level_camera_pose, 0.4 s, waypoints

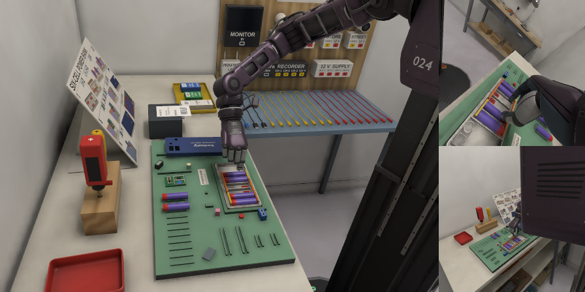R 83 514 704, 3 100 0, 20 -1 -98, 12, tips 13 22 105, 13 56 105, 5 36 62, -8 34 55, -18 33 49. Base. Camera 603, 4 55 83, 100 -7 0
R521628426503600500520499402012t500500500i500500500m500500500r500500500l500500500 B500500500

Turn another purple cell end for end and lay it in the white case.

R522628424503600501520500402011m500499500 B484561562
